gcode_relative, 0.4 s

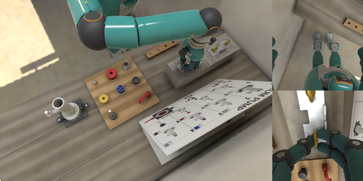R 547 -184 973, -1 0 -100, 90 -44 -1, 0, tips 0 -10 148, 12 7 146, -12 6 145. L 424 117 1176, 0 0 -100, 0 -100 0, 126, tips 0 75 145, 12 -74 147, -12 -74 147. Camera 601 -567 1568, -23 28 -93, 80 61 -1

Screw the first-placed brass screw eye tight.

T1 G91 G1 X-0.6 Y0.1 Z-0.5 A-0.1 B0.0 C-46.4 S0.0
